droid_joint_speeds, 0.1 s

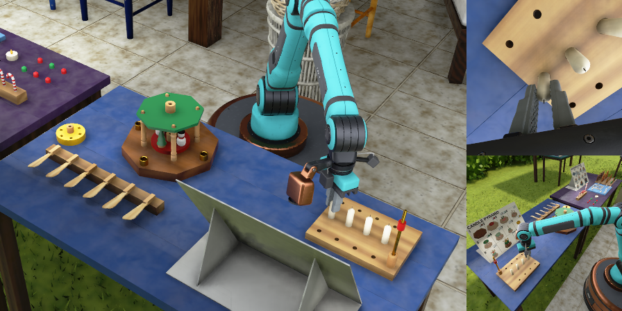R joints -39 23 82 0 75 70, 696 514 66, 0 0 -100, 52 85 0, 16. Camera 1942 958 1230, -67 -40 -62, -54 84 5

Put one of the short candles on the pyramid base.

[0.00, -0.01, -0.06, 0.00, 0.07, 0.00, 1.00]
